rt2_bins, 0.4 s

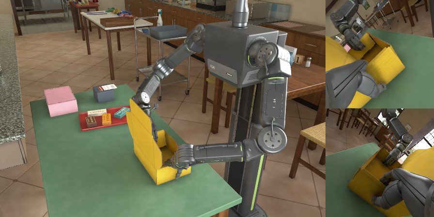R 412 -115 51, 1 9 -100, 8 99 9, 25, tips 13 23 103, 18 60 105, 3 62 105, -10 61 102, -23 60 92. L 423 121 15, 0 -1 -100, 6 100 -1, 4, tips 13 -32 103, 16 -48 104, 4 -49 104, -10 -49 101, -23 -50 91. Base. Camera 902 884 796, -43 -78 -46, -88 48 0

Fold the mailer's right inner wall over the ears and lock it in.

0 128 126 119 122 129 135 231 128 131 128 128 127 128 128 127 128 128 128 128 128 127 128 128 128 128 128 128 128 254 128 128 128 128 128 128 128 128 128 128 128 128 128 128 128 128 128 128
